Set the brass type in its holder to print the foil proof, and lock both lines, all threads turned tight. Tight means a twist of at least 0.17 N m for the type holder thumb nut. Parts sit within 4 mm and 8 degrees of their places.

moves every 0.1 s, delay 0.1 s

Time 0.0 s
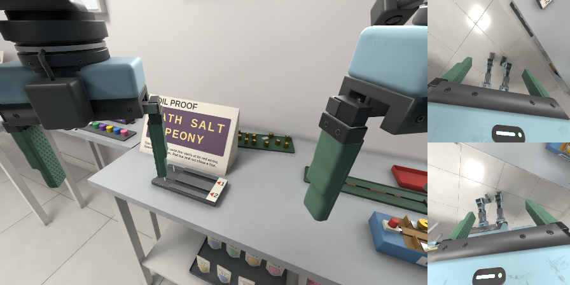C532 R537536280500600501599500514110e611494265 L470541296501600501599499514110e402506265 E492532

hold
L498500499
L494500497
L484500492499500501500
L472500485
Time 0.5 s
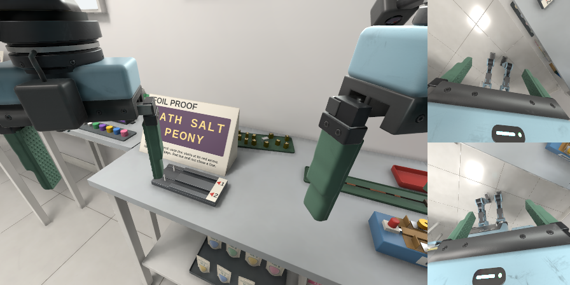C532 R537536280500600501599500514110e611494265 L467541294500600500599500514110e399507263 E492532

L463500480
L458500478
L458499478e465509471
L461500480e469508470
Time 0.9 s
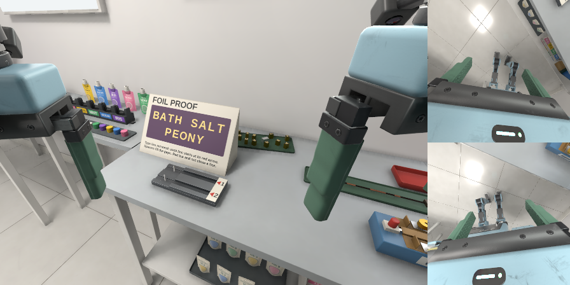C532 R537536280500600501599500514110e611494265 L452541286500600500599500514110e388510256 E492532

L471500485
L483500491
L493500496
hold
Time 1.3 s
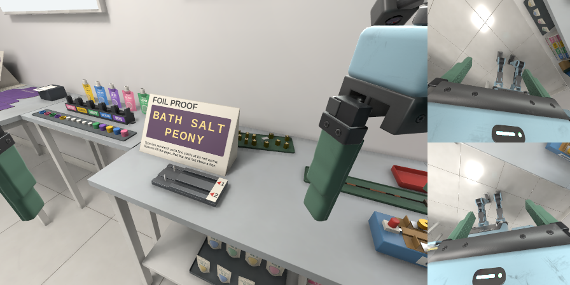C532 R537536280500600501599500514110e611494265 L441541281500600500599500514110e378513246 E492532

hold
hold
B504501502
B513502505
L499500502 B527504510
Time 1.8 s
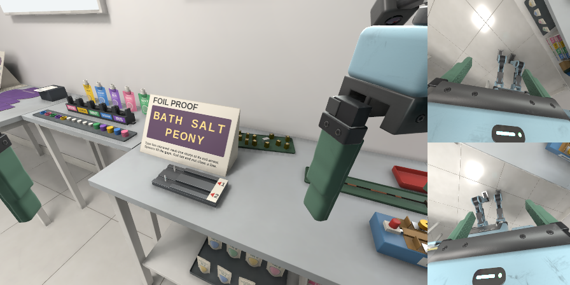C532 R537536280500600501599500514110e611495266 L441541281500600500599500514110e377513247 E492532

B540506515
B550508520
B556509523
L499501500500500499500 B560510524
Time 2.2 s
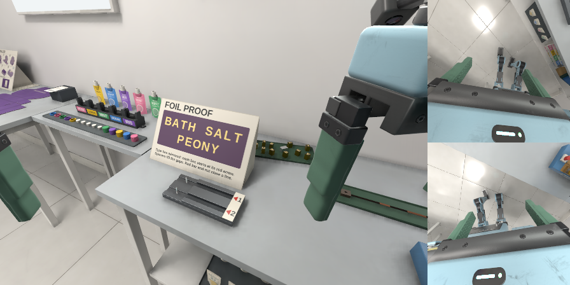C532 R537536280500600501599500514110e612494261 L441541281500600500599500514110e379513244 E492532

B561510524
L500500501 B559509523
B554508522
B546507518
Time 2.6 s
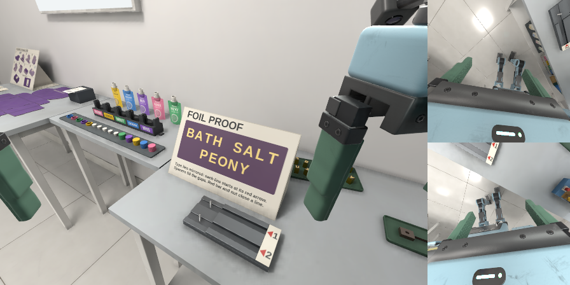C532 R537536280500600500599500514110e613494261 L441541281501600500599499514110e379513243 E492532

B535506514
B522504509
B509502504
hold
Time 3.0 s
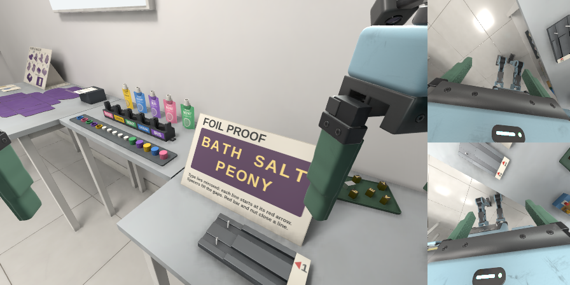C532 R537536280500600500599500514110e611494264 L441541281501600500599499514110e378513245 E492532

hold
L500500499
hold
hold
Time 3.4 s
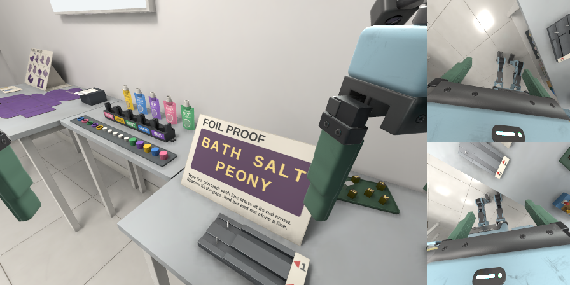C532 R537536280500600501599500514110e611494265 L441541281500600500599500514110e377513246 E492532

hold
hold
hold
hold
R499501499499501501500
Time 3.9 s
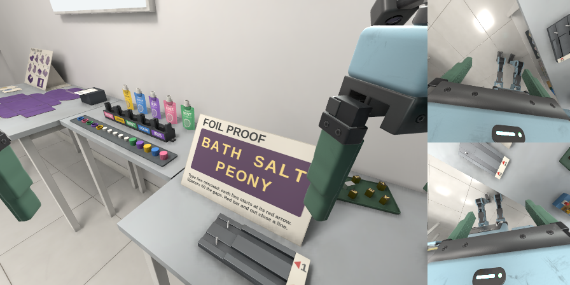C532 R537536280500600501599500514110e611494265 L441541281500600500599500514110e377513246 E492532

R498501498499502502500
R498501498498502503500e503499495
R497501498498503504500
R496501498498504505500e505499493
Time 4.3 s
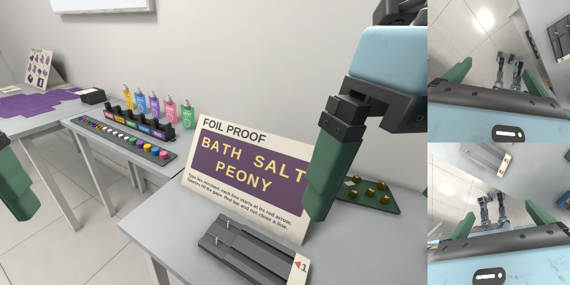C532 R536536279495600498599505511110e612494264 L441541281500600500599500514110e377513246 E492532

R495502497497505506500e506498492
R495501496496506507500e507498491
R494501497496506508500e507499490
R493500497496507509500e508500489
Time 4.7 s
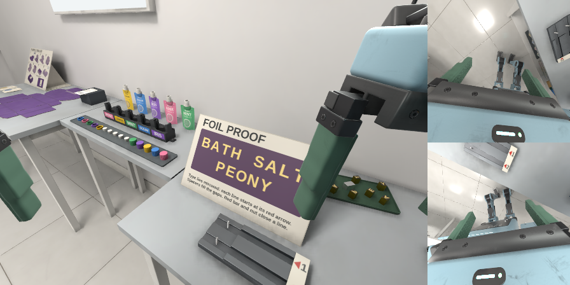C532 R534537278486599494599514503110e614494261 L441541281500600500599500514110e377513246 E492532

R492499497495509510500e509501488
R491498498495510512500e510501487
R491497499495510513500e511502487
R490495501494511514500e511502486
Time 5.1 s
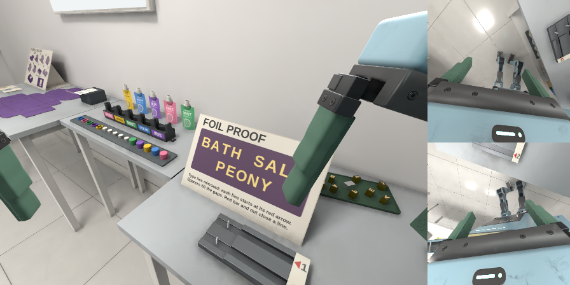C532 R530536277467594490594532486110e619494255 L441541281500600500599500514110e377513246 E492532

R490493502493513515500e511503485
R490491504493514517500e512504484
R490489506493515518500e513505484
R491486509493516519500e513507484
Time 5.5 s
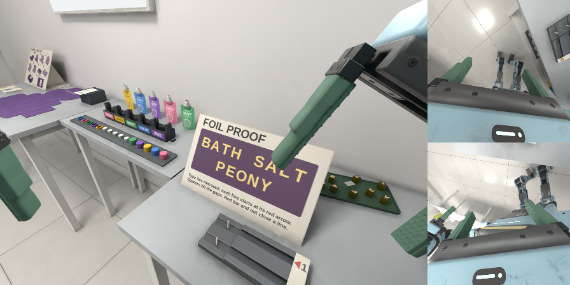C532 R525532278443581490578551464110e624496248 L441541281500600500599500514110e377513246 E492532

R492484512492517520500e513508483
R494481515492518521500e513509483
R497479519491520522500e514510483
R501477523491521523500e514512484
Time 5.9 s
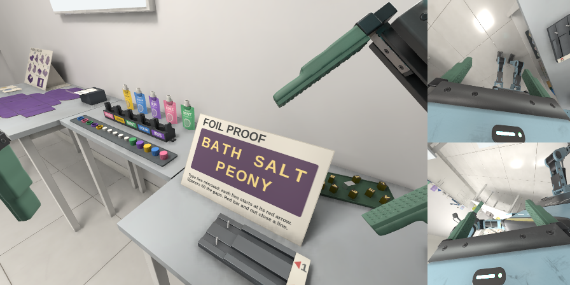C532 R522525283421562498551563442110e628498242 L441541281500600500599500514110e377513246 E492532

R506477526490521523500e514513484
R511477529489522524500e513514484
R516478532489523525500e513516485
R522480534488524525500e513518486
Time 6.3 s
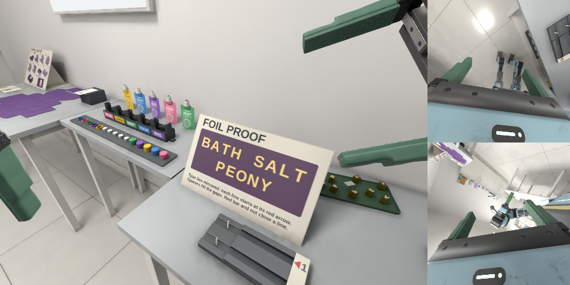C532 R526514297407527523498560420110e636506234 L441541281500600500599500514110e377513246 E492532

R528483536486524525500e513519487
R534488537485525526500e512521489
R539493538483525526500e512522490
R544498537480525528500
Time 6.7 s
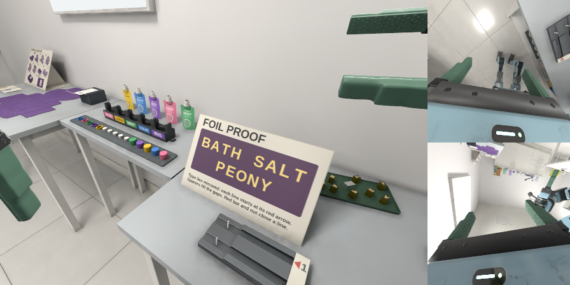C532 R541509313416501554449530419110e641515229 L441541281500600500599500514110e377513246 E492532

R548501536477525531500
R548503531475523533500e509525495
R545502525473520536500
R541500519473516539500
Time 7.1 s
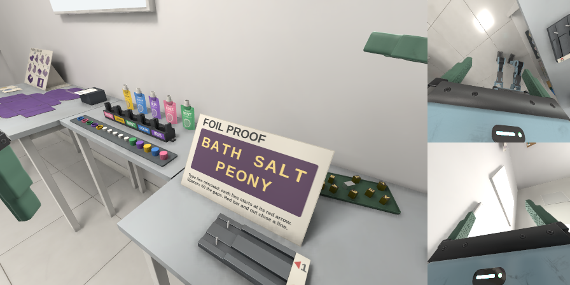C532 R561510327441491580425470442110e645525226 L441541281500600500599500514110e377513246 E492532

R536496513474512542500e506525502
R529494508474509545500e505523505
R523492505474506546500e504520507
R517492502475504545500e503518509
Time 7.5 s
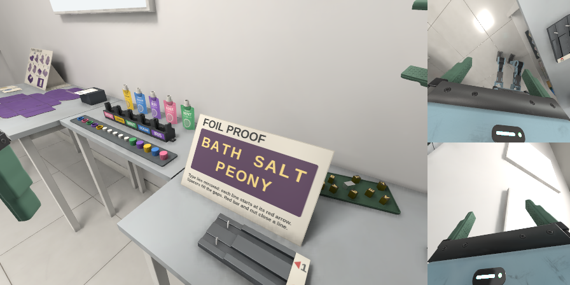C532 R574508331459494591460412476110e647535228 L441541281500600500599500514110e377513246 E492532

R512493498476502545500e501516510
R506495496476500544500e500513511
R500496493475498542500e500512513
R494497490474497540500e499510515
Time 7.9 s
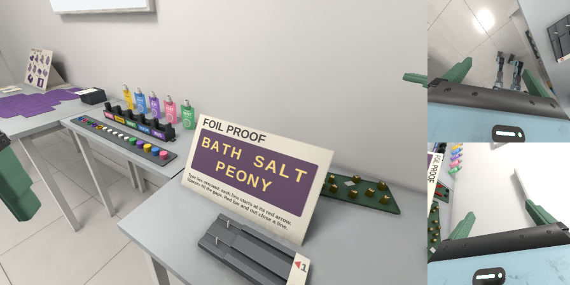C532 R577505329461503592524404513110e648541233 L441541281500600500599500514110e377513246 E492532

R489498487473496538500
R485498484473496535500
R482498481472495532500e496504517
R480499478472494529500e496499516
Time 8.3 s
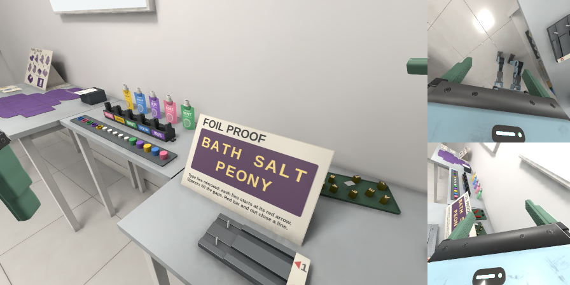C532 R572504324453515587562436545110e647543238 L441541281500600500599500514110e377513246 E492532

R478499475471494526500
R477501472470495522500e495495516 Le501500500
R477503471469495518500e495490511
R477505466465496517500
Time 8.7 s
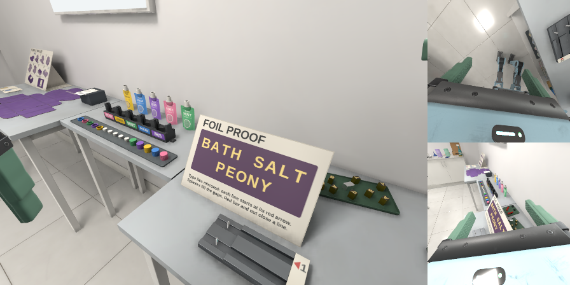C532 R564505314439530574573483566110e645544246 L441542281500600500599500514110e377513246 E492532

R477509465463498514500
R481515473467501507500e492488517
R486519479470503502500e493487513
R490521482471505499500e493487512
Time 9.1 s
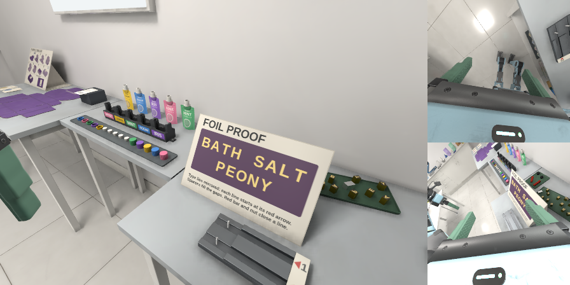C532 R554511300433555551573533560110e641537253 L441541281500600500599500514110e377513246 E492532

R493523485472507497500e492488513
R495524487474508495500e491488513
R497524489476510492500e491489514
R500524491478511490500e491488512
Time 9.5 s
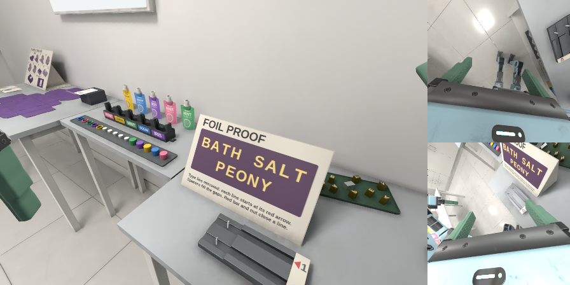C532 R552522294444576533582546534110e638532259 L441541281500600500599500514110e377513246 E492532

R502522492480512490500e492489510
R505520492482512489500e493491509
R506518493484512489500e492491509
R506516494486512489500e492489507
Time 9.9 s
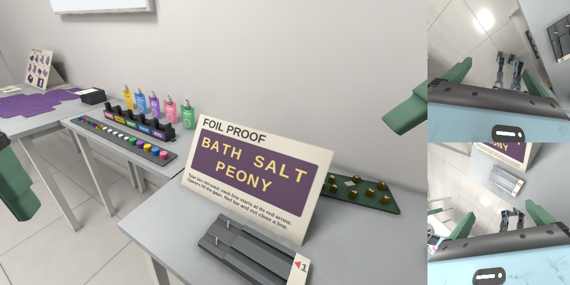C532 R554530291460590520592539509110e635528262 L441541281500600500599500514110e377513246 E492532

R507514495488512489500
R507512495490511489500
R507510495491510489500
R507508496493509490500e494492504
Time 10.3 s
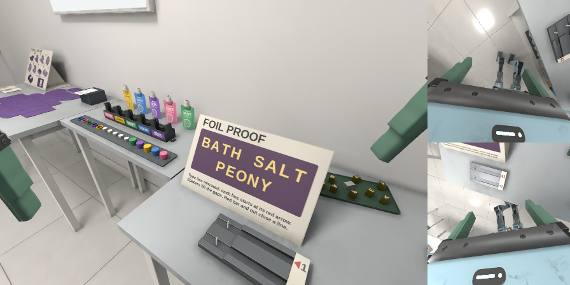C532 R557536288481598508597521484110e631524266 L441541281500600500599500514110e377513246 E492532

R507506496494509491500e495490501
R507505496495508492500
R506504497496506493500
R505503498497505494500
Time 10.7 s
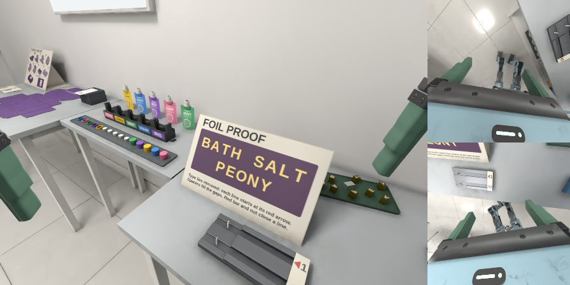C532 R560538287492600503596508472110e630521267 L441541281500600500599500514110e377513246 E492532

R504502498498505495500
R502502498498504496500
R502501499
R501500500499501499500
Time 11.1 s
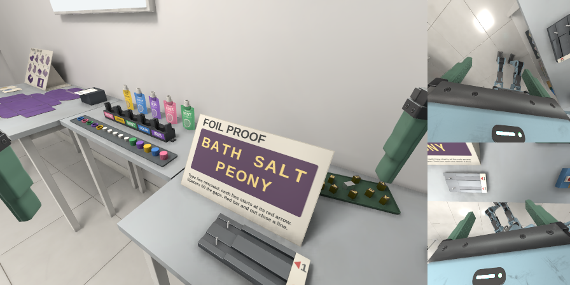C532 R562539286500600500594500466110e628520268 L441541281500600500599500514110e377513246 E492532

hold
hold
E494501
E473505
E442511
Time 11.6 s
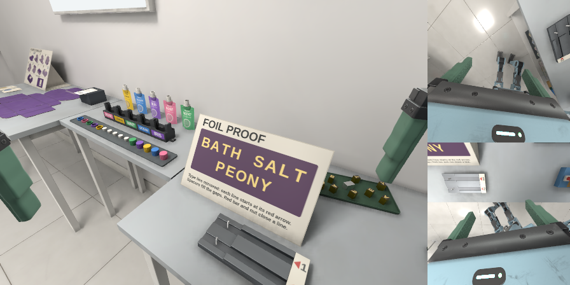C532 R561539287500600500594500467110e627520270 L440541280500600500599500515110e377513244 E491532

E412517
E398520
E404518
E430513
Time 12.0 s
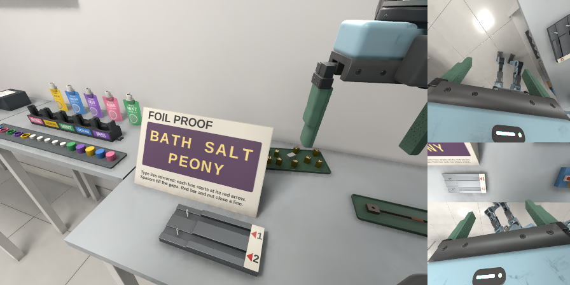C536 R536537305500600500600500502110e605518312 L426540256500600500587500549110e379512200 E471536

hold
hold
hold
hold
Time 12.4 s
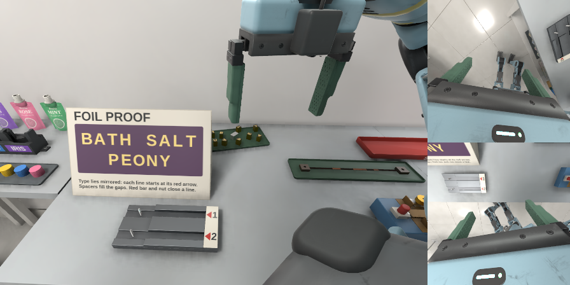C538 R522536310500600500598500520110e588517330 L422539242500600500577500564110e386511179 E460538

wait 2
R500500501500500500460
R501502504500500500460
R502506509500500500460
R505514520501500500460
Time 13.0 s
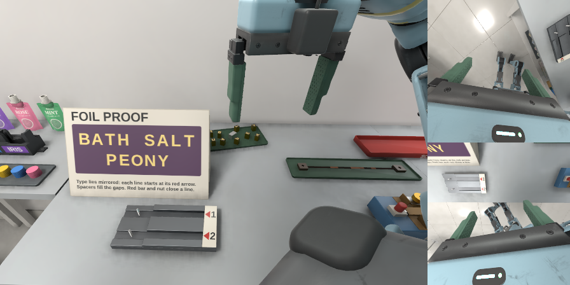C538 R522537311500600500598500520087e588519331 L422539242500600500577500564110e387511178 E460538

R509522531501500500460
R511527540500500500460
R512528543500500500460
R512529544500500500460e518517495
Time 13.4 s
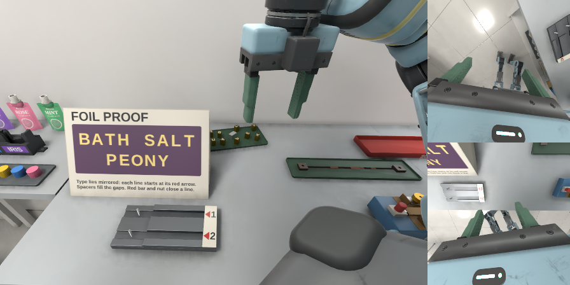C538 R526547326500600500598500520054e595528330 L422539242500600500577500564110e387511178 E460538

R512530544501500500471
R512529544
R512529544
R512529545
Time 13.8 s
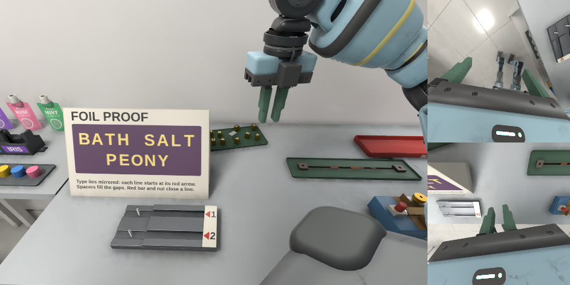C538 R530558342500600499598500521018e600533329 L422539242500600500577500564110e387511178 E460538

R512530545
R512529544
R512529544
R511529545
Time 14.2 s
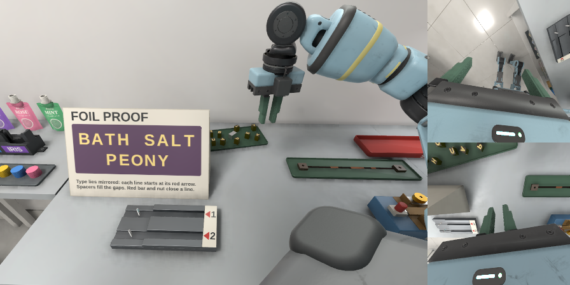C538 R536571361500600499598500521018e602538329 L422539242500600500577500564110e387511178 E460538

R511529545502500500500
R511528544e489502505
R511528544
R511528545
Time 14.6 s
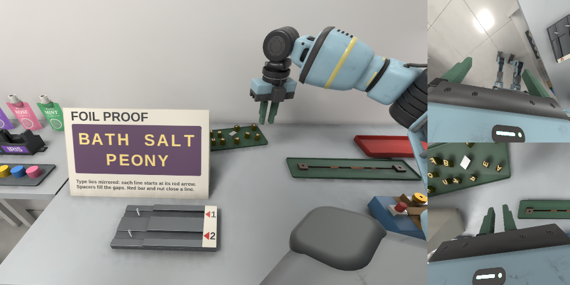C538 R542585383501600499598500521018e597541332 L422539242500600500577500564110e387511178 E460538

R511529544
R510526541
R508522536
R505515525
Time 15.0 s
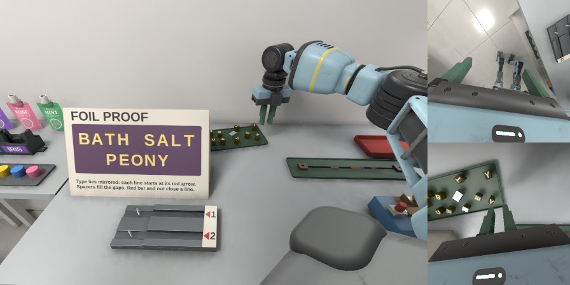C538 R547597401500600499598500521018e586544336 L422539242500600500577500564110e387511178 E460538

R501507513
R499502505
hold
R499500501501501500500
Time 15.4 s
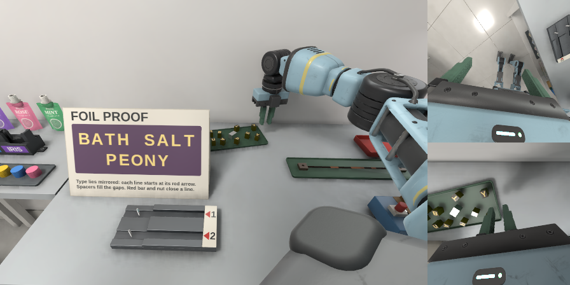C538 R548600406500600499598500521018e583545337 L422539242500600500577500564110e387511178 E460538

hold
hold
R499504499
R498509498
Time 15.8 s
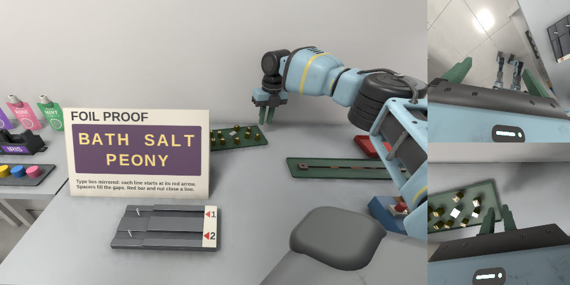C538 R547600406500600500598500520018e583545337 L422539242500600500577500564110e387511178 E460538

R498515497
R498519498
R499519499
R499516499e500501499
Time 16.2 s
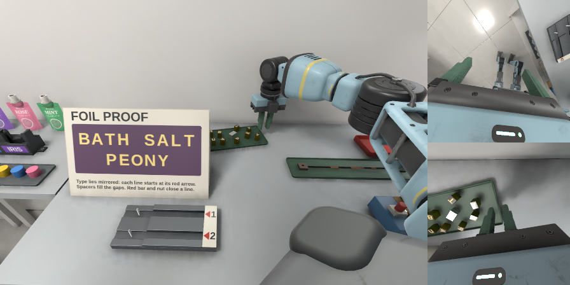C538 R547607405500600500598500520018e584548337 L422539242500600500577500564110e387511178 E460538

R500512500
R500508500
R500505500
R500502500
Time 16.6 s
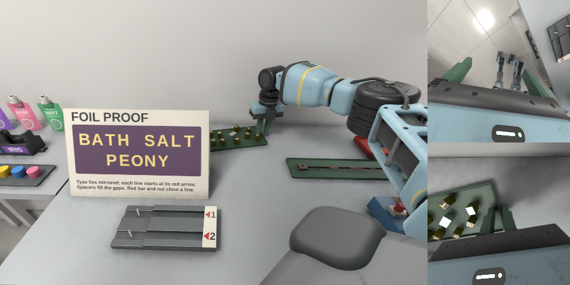C538 R546613405500600500598500520018e583548337 L422539242500600500577500564110e387511178 E460538

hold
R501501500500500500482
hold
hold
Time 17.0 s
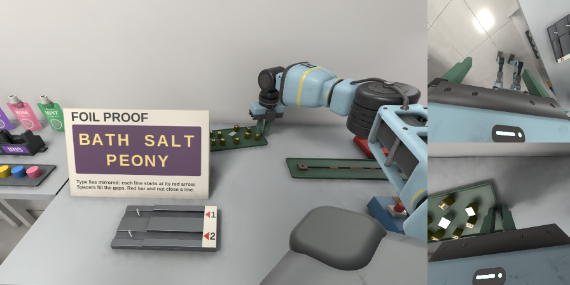C538 R546613405500600500598500520004e583548337 L422539242500600500577500564110e387511178 E460538

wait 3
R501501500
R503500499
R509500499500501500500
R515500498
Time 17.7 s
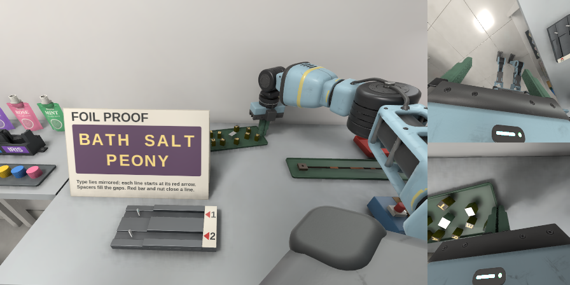C538 R547613405500600500598500520003e585548337 L422539242500600500577500564110e387511178 E460538

R521500497500502500500
R526500497500503500500
R529500497500504500500
R530500496500504500500
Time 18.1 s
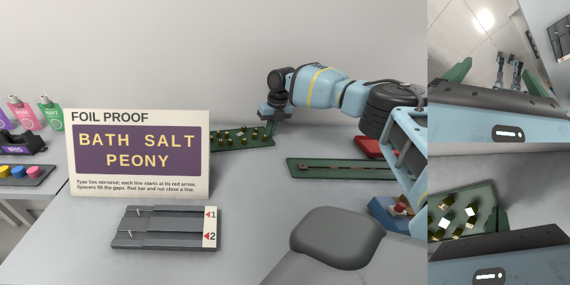C538 R556613404500600500599500517003e592548334 L422539242500600500577500564110e387511178 E460538

R531500496500504500500
R530500496500503500500
R530500496500503500500
R530500496500503500500
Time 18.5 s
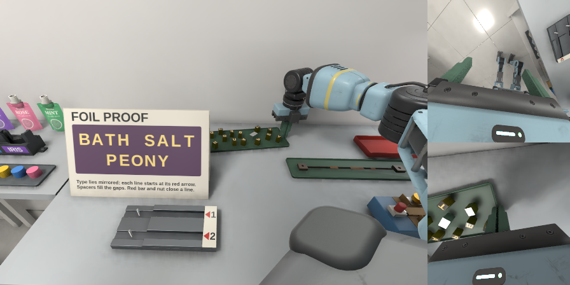C538 R568613402500600500599500512003e598548331 L422539242500600500577500564110e387511178 E460538

R530500496500503500500
R529500496500503500500
R529500496500503500500
R530500496500503500500
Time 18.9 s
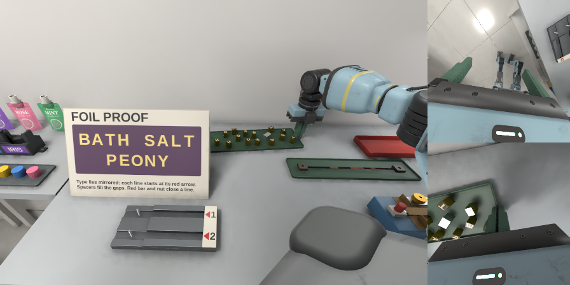C538 R582613400500600500600500508003e606548326 L422539242500600500577500564110e387511178 E460538

R530501496500503499500
R530501496500503499500
R529501496
R527501496500502500500
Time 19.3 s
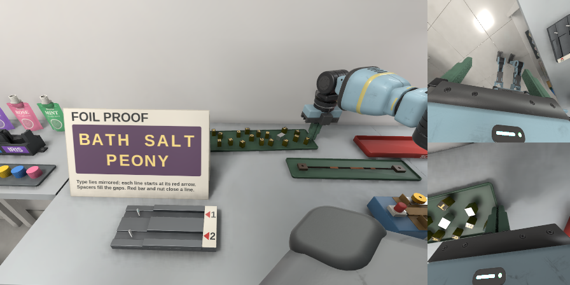C538 R593613399500600500600500505003e610548324 L422539242500600500577500564110e387511178 E460538

R522501497500502500500
R517501498
R510501499
R505501500
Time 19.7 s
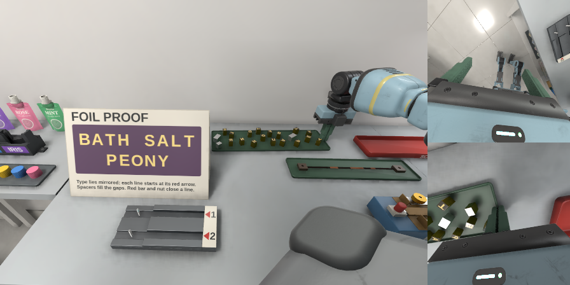C538 R603613398500600500600500503003e613548321 L422539242500600500577500564110e387511178 E460538

R502501500
hold
hold
R501501500500501500512
hold
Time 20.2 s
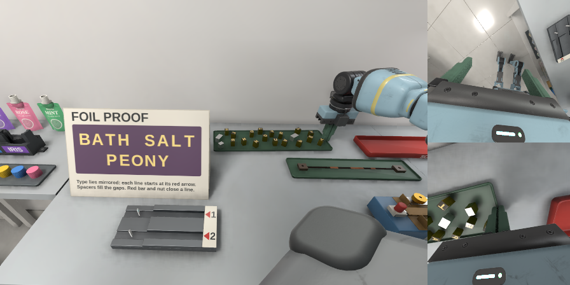C538 R604613397500600500600500502003e613548321 L422539242500600500577500564110e387511178 E460538

R500501500500500500500
hold
R499498500
R499493500
